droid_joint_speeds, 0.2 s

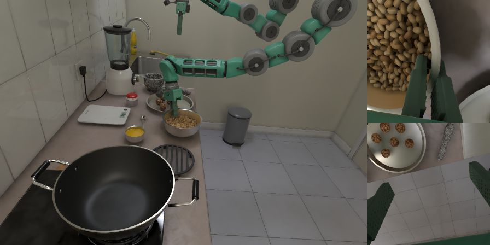R joints -8 18 87 11 113 156 121, 546 -160 384, 0 0 -100, 0 -100 0, 104. L joints -12 28 18 38 26 -121 83, 535 189 42, -17 29 -94, 47 -81 -34, 8. Torso joints 431. Base. Camera 546 1152 593, -5 -86 -51, -100 0 9

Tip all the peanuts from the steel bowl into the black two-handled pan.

[0.00, -0.01, 0.00, 0.00, 0.00, 0.00, 0.00, 0.00, 0.01, -0.20, 0.31, 0.15, 0.23, -0.41, 0.16, 1.00, 0.000, 0.000, 0.000, 0.00]
